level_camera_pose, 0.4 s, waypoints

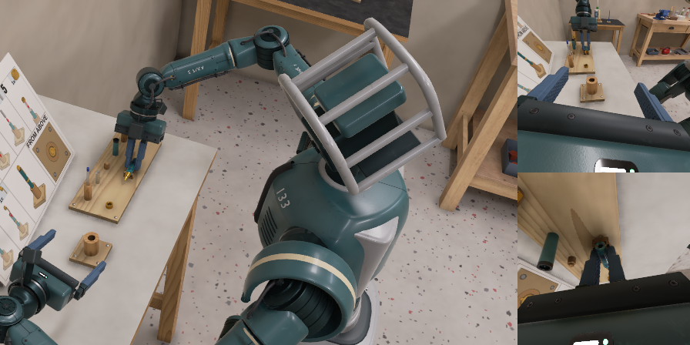R -103 1132 1172, -9 91 -41, 98 0 -22, 14. L -170 1035 806, 39 19 90, 90 15 -42, 107. Base. Camera 2048, 13 68 72, 98 -18 0
R474783543491591459598500478014 L458759451539519590590515458107 B500500500

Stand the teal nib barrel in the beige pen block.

R474774541488595473599510489000 L457761452537516592591513461049
